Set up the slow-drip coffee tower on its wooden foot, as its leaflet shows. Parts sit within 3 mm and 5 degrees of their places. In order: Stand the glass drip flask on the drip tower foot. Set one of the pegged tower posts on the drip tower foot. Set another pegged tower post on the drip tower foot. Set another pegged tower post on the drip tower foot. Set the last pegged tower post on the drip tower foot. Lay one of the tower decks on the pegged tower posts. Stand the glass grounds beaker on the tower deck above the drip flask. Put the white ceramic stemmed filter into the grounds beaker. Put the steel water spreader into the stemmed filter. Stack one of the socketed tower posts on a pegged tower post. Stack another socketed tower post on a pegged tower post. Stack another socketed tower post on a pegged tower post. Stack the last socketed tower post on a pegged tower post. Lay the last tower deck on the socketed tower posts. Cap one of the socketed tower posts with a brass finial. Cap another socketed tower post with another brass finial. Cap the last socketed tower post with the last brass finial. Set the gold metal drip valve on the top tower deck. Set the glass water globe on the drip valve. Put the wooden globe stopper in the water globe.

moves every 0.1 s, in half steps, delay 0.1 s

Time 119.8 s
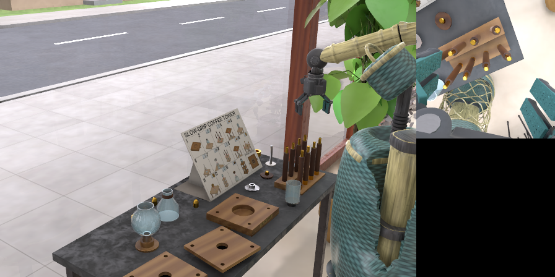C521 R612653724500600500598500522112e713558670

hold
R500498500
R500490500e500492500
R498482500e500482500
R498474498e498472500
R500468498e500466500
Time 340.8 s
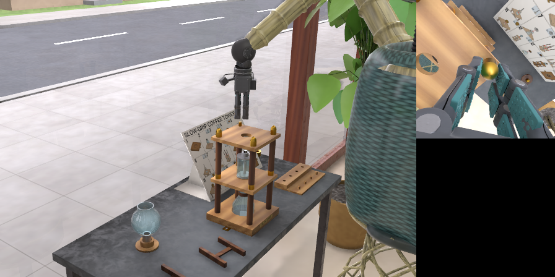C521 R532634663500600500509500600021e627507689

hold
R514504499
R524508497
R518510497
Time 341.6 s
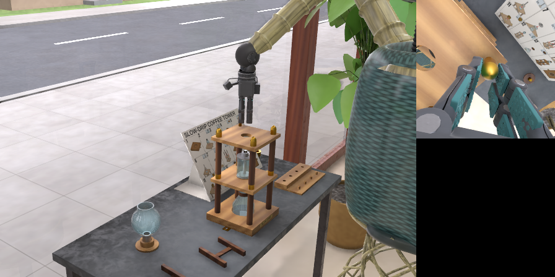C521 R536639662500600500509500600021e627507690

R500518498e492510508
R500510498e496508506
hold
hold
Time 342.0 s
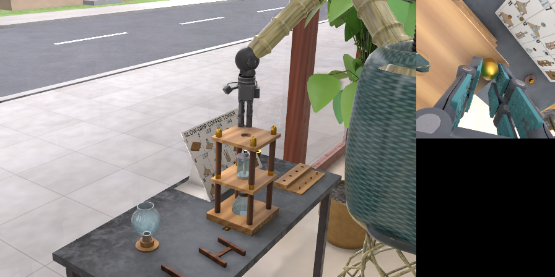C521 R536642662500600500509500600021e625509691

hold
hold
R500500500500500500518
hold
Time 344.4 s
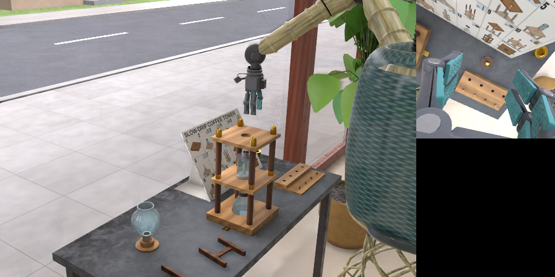C521 R549650728500600499539501592072e649527710

R521540595502514500500e503540524
R519540595502514500500e499540522
R519542595502514500500e495544522
R519542595502514500500e495546520
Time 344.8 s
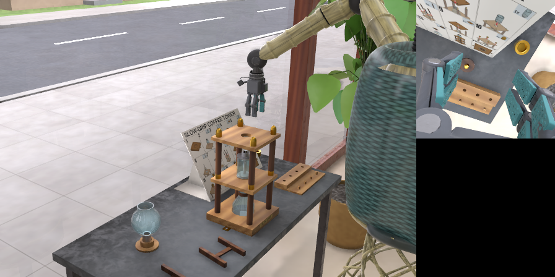C521 R554660750500600499549501587072e649536716

R519542595502514500500e491546520
R517540587502512500500e489548519
R516542577502508500500
R511550555
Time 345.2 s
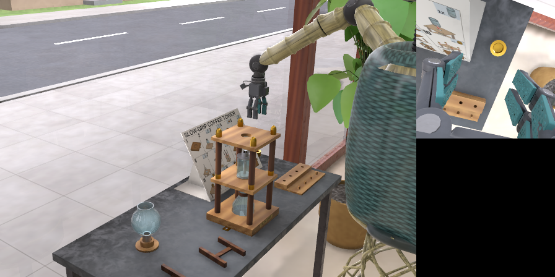C521 R558669771501600499557500582072e647547720

R504562532
R501580514
R500598504e475558513
R498606500
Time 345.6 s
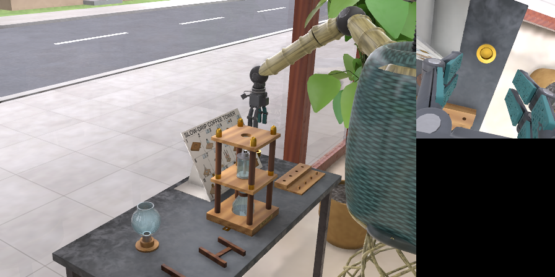C521 R560686778501600500558500581072e642557723

R498604498
R498594498
R498578496
R498552496
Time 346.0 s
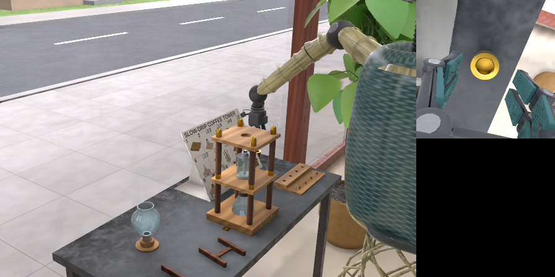C521 R560708778501600500558500581072e635571725

R498532496
R500512498
R500502498
hold
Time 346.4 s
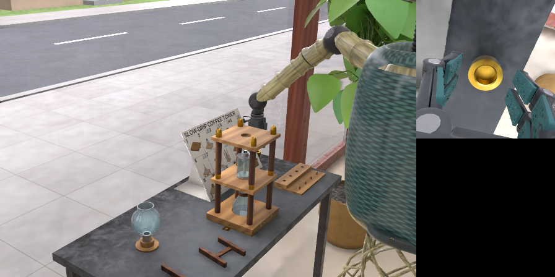C521 R559714778500600500558500581072e632576725

hold
hold
R500498498
R500496498
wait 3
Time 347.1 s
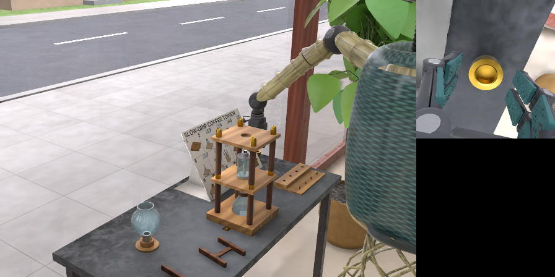C521 R559714778500600500558500582072e632576725

R502510500e506512502
R502520500
R502524498
R498518498
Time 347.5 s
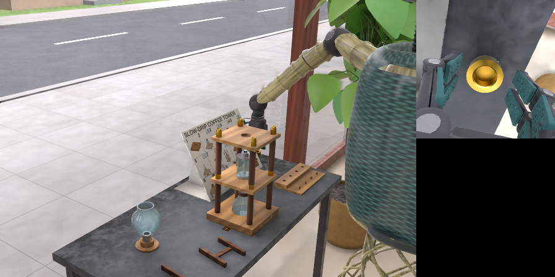C521 R560717778500600500558500581072e632579726

R498514498
R500508498
R500504500
R500500500
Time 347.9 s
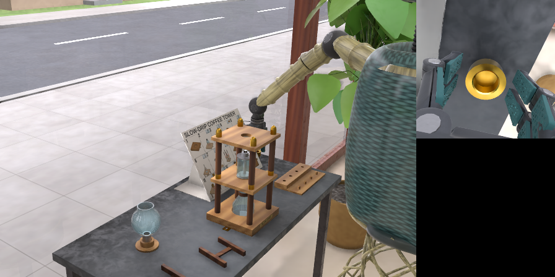C521 R560720778500600500558500582072e631581726

hold
R500496498500500500466
hold
hold
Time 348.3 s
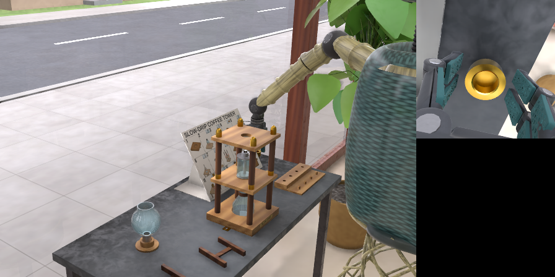C521 R560720778500600500558500581065e631581726

hold
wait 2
R500496500
R500474500
R500444498
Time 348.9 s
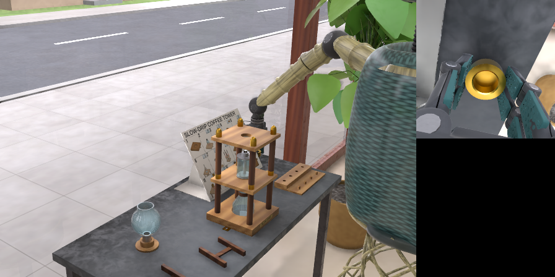C521 R560720778500600500558500582047e631581726

R498414498
R498396496e532436496
R498390496e540440496
R498394496e537440492
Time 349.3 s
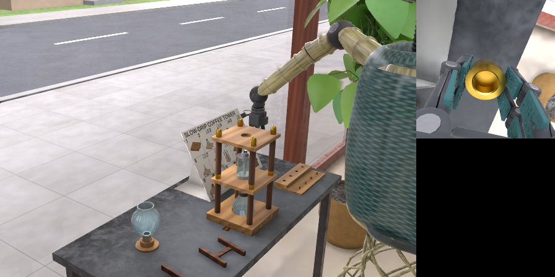C521 R560704778500600500558500581047e637569725

R499398486
R498400470
R495408448
R494422430e529438482
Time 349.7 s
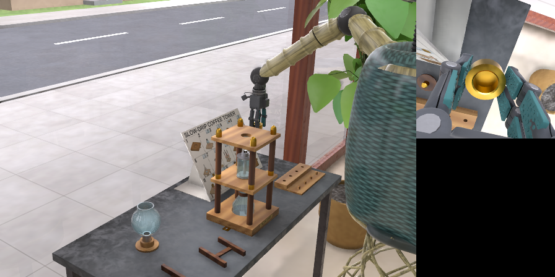C521 R560681775500600500558500582047e644555723

R493436413
R493450405
R492454401
R492456401e509450476
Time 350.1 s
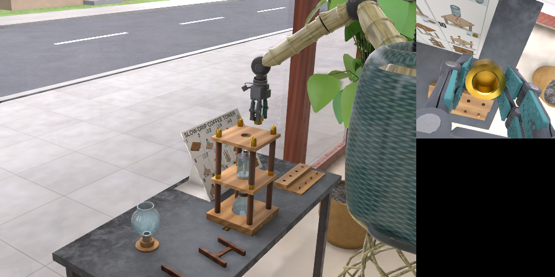C521 R558667757500600500558500581047e649541718

R490456401e509454476
R490458401e503452474
R489458403e500452472
R488456401e496452470
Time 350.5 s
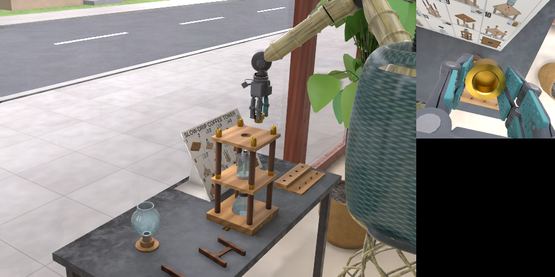C521 R557658736500600500558500581047e651529712

R488456401e494452468
R488456401e492454467
R488458401e490456467
R485458403e486456465
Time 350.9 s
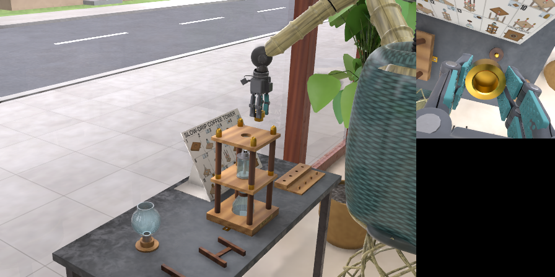C521 R554649714500600500558500581047e650518705

R481458403e484458463
R481458403e484460463
R481456403e482460461
R481458405e478462461
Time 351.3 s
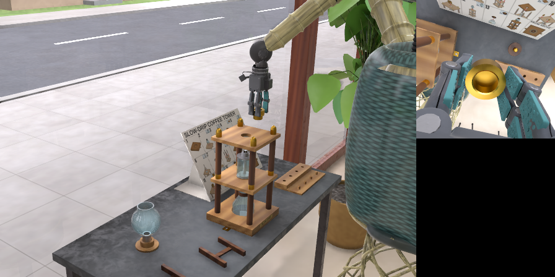C521 R551640693500600500558500581047e646509696

R475458404e476464459
R473460404e472466458
R473464408e470470460
R473468414e470472462
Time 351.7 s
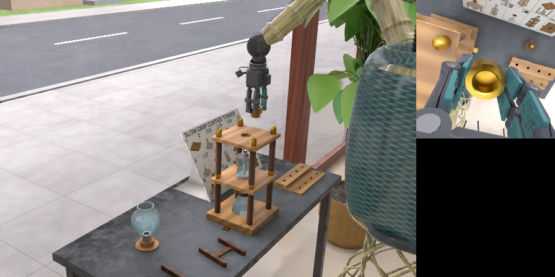C521 R546631672500600500558499581047e640500686

R472478426500500502500e468480468
R471490438
R466504434
R456514427
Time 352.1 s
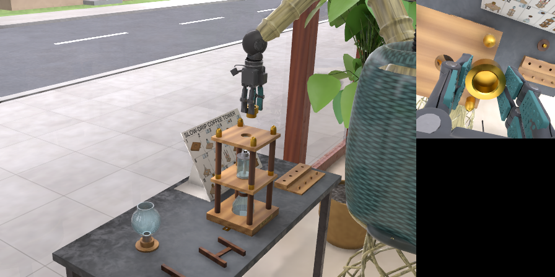C521 R541626656500600501558499581047e633495678

R454522435e432506470
R460524456
R479524479
R494520496
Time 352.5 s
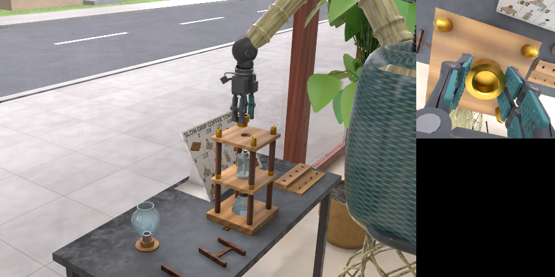C521 R531631642500600501558499581047e618495671

R500510500
R500502498
hold
hold
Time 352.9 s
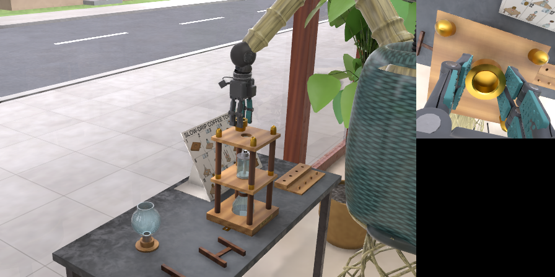C521 R530634642500600500558500581047e615496670

hold
hold
R500500500
hold
hold
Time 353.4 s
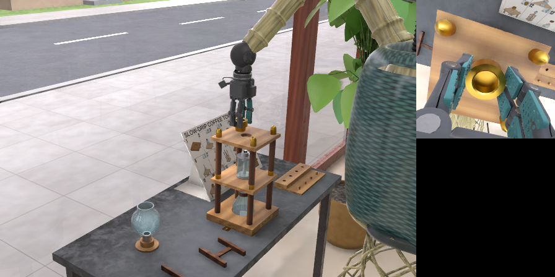C521 R530634642500600500558500582047e615496670

hold
R517500489
R529502480
R527504480
R517508487
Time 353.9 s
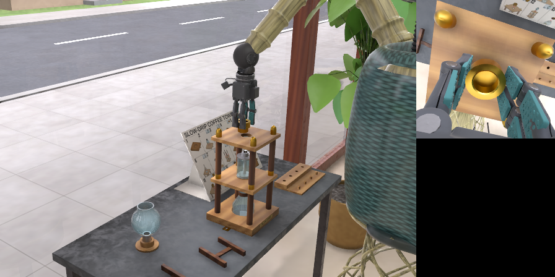C521 R534635640500600500558500581047e616494669

R506512496
R500516500e490510507
R500518498
R500520498
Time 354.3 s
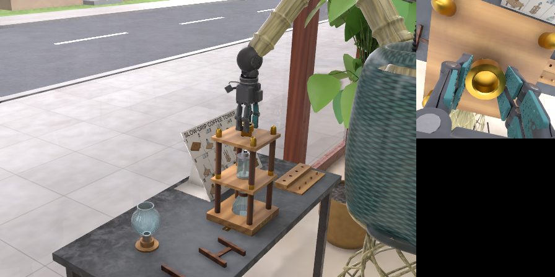C521 R536638638500600500558500582047e615495668

R500520498
R500516498
R500508500
hold
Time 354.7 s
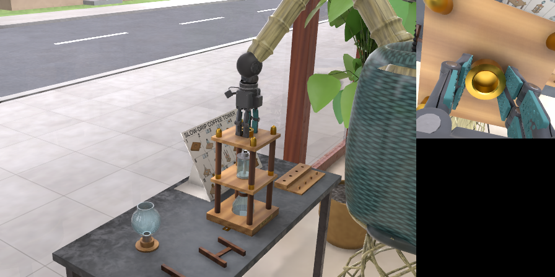C521 R536642638500600500558500582047e612496668

hold
hold
R500502500500500500522
hold
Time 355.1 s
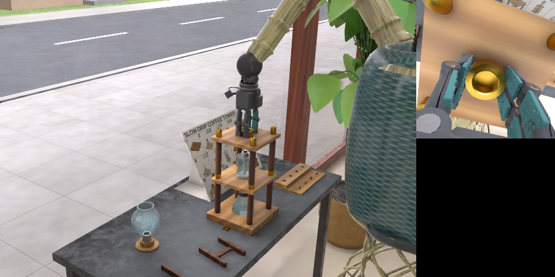C521 R536642638500600500558500582048e612496668

hold
hold
R500486498
R500462498
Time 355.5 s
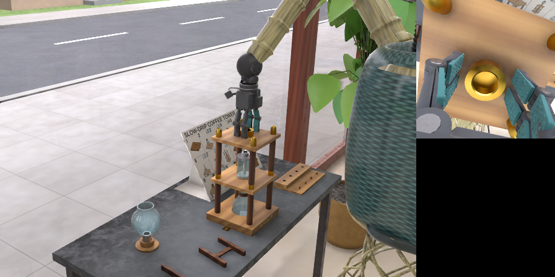C521 R536642638500600500558500582070e612496668

R498450492e532486504
R497454484
R488470469
R475488450
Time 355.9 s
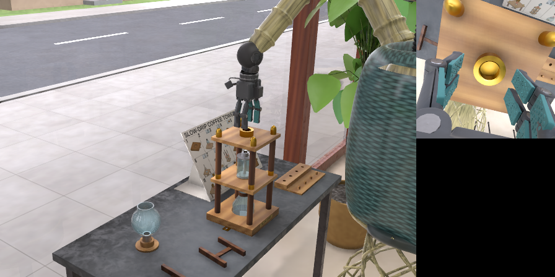C521 R535632636499600500558500581070e617493668

R457498439500500498509e452502467
R442500435e440510465
R432502436e432514460
R423506440e430518462
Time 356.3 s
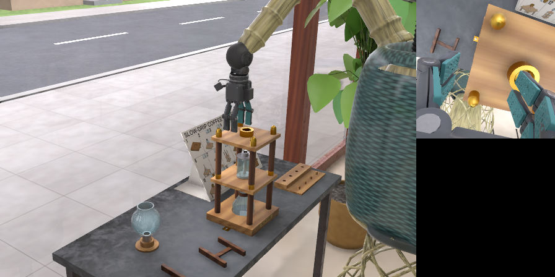C521 R525631622501600500558499581079e608493660

R419516443e424526462
R421532451e422534466
R420546457e418544465
R420554461e420548467
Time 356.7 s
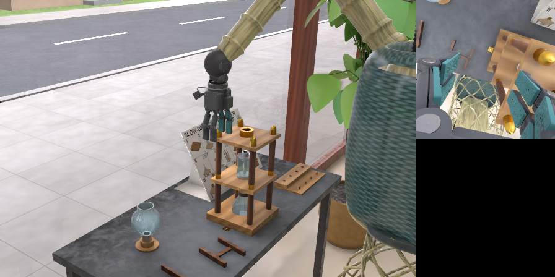C521 R507636610501600500558499581079e591499651

R422558464e422552468
R424558466e426556468
R424560466e430560468
R422560468e432564468
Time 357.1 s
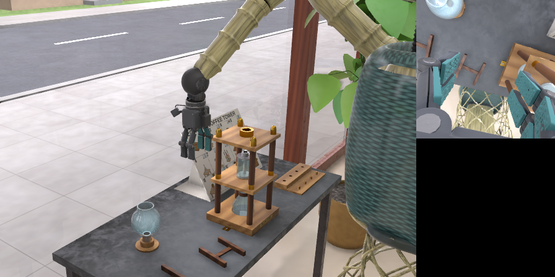C521 R490649602501600500558499582079e573511644

R422560470e436566468
R423560472e438568468
R423560474e442572469
R421560474e446576469
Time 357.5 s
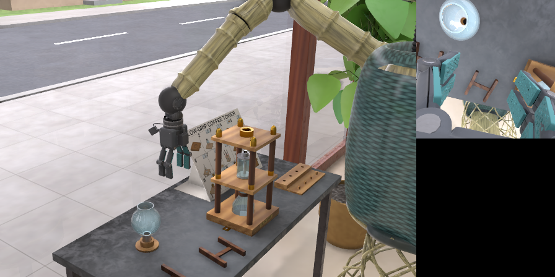C521 R473662595501600500558499582079e557526637

R421562474e448582467
R421562476e452584467
R433560480e460578470
R451556485e469568476
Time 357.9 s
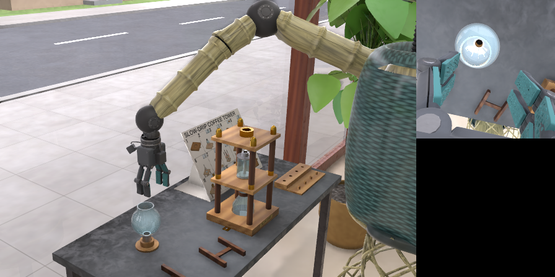C521 R456676589501600500558499582079e545545629

R470546492
R488534501
R498518504
hold
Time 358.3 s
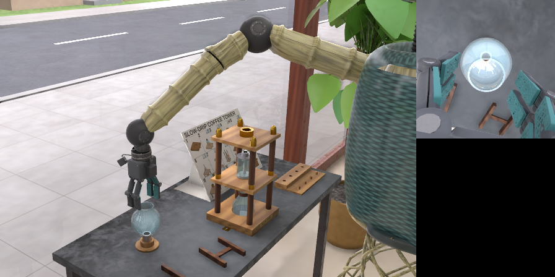C521 R450685587501600500558500581079e540557625

R500500500
R500500500
hold
R502504500
R504512500
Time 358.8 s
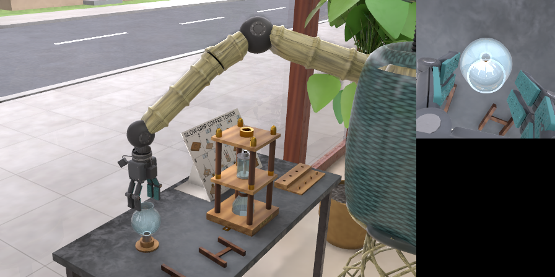C521 R450685587500600500558500582079e540557625

R506518500
R504518500
R502516500
R500512500
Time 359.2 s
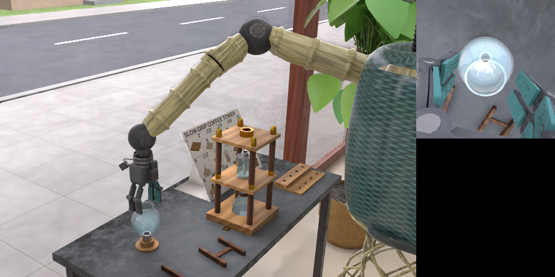C521 R451689587500600500558500582079e539559625

R500508500
hold
hold
R500500500500500502466
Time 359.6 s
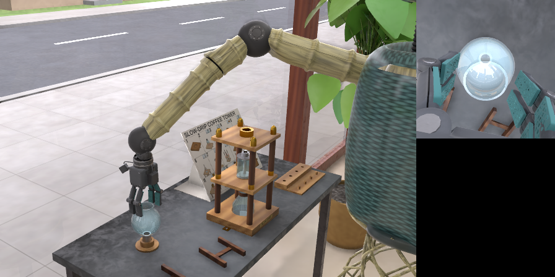C521 R451691587500600500558500582079e539560625

hold
R500500500500500500500
hold
R500494500
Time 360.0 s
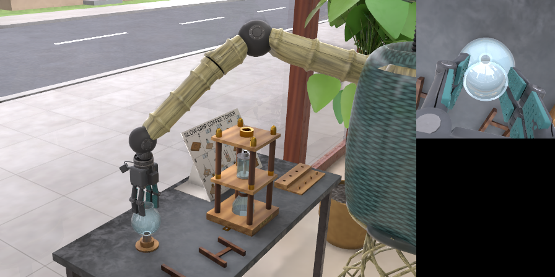C521 R451691587500600500558500582054e539560625

R502472500
R504446502
R521422511e525438521
R541410520e538418534
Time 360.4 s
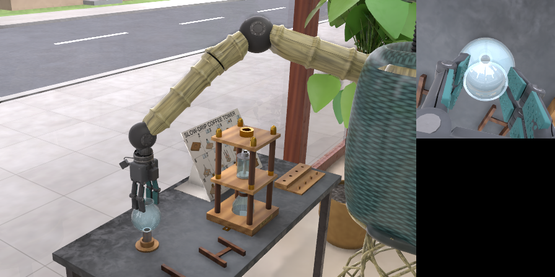C521 R451685588500600500558500582054e540555625

R553408527e546410537
R560412531e552412537
R564416534e558414537
R566418532e560420537
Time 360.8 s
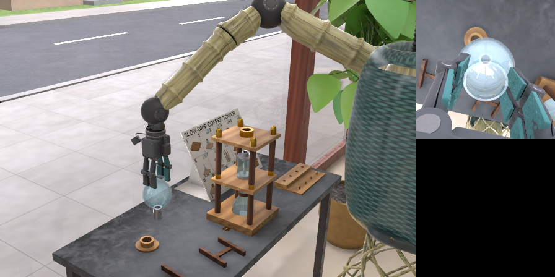C521 R462666593499600500558500582054e551536633

R568416534e564422538
R566416534e566426536
R564416534e570430536
R564418534e574434534
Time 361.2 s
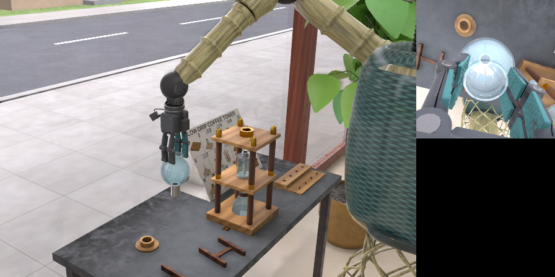C521 R477648601499600500558501582054e565518641

R566418534e576438534
R566418532e580442535
R566418532e582446533
R566418534e584452533
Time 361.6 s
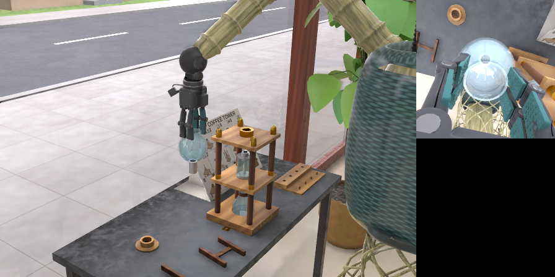C521 R491630608499600500558501582054e582504648

R566418534e588454533
R570420536e590458531
R574426538e594462531
R578434540e598468534
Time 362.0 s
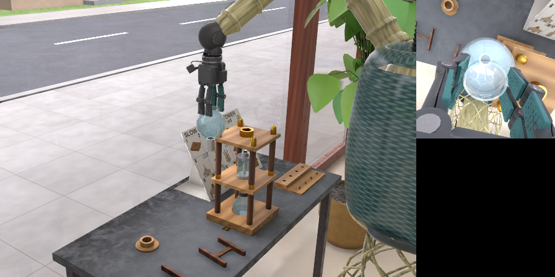C521 R506612616499600500558500582054e602493655

R584446543e600474536
R590460545e600482538
R589468547e600488538
R588474545e596492533
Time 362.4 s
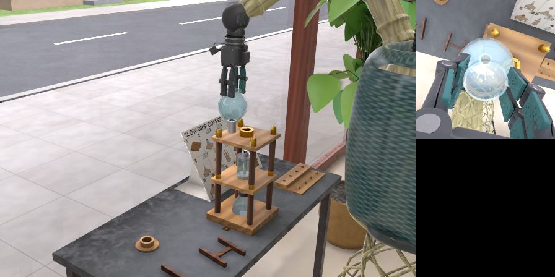C521 R524601625499600500558501582054e625487663

R574486538e579498528
R555498527
R527512514
R508518504
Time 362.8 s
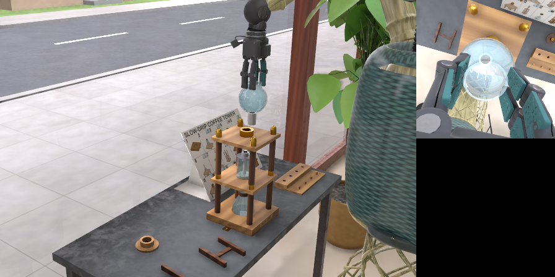C521 R541597633499600500558501582054e642486670

R500512500
hold
hold
R483502511
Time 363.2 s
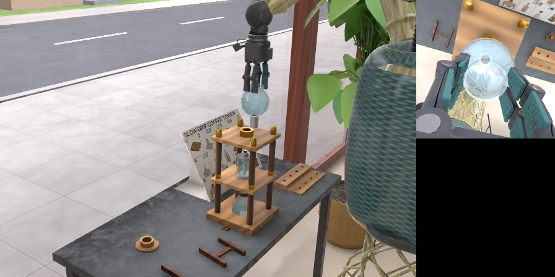C521 R542600634500600500558500582054e642487670

R467506522
R467510520
R479510513e481512509
R494512506
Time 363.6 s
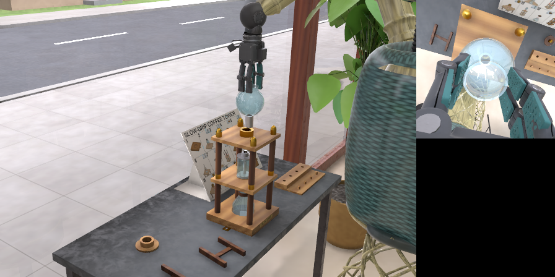C521 R536602638500600500558500582054e638488671

R500514502
R500518498
R498520498
R500520500
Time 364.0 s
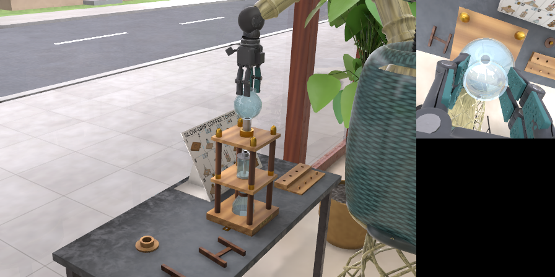C521 R536605638500600500558500582054e636490672

R502518498
R502510498
hold
hold
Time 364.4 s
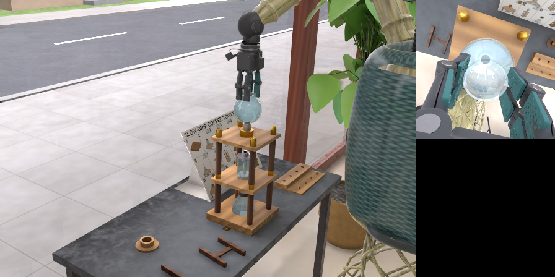C521 R536609638500600500558500582054e634490672

R498502500500500500521
hold
hold
hold
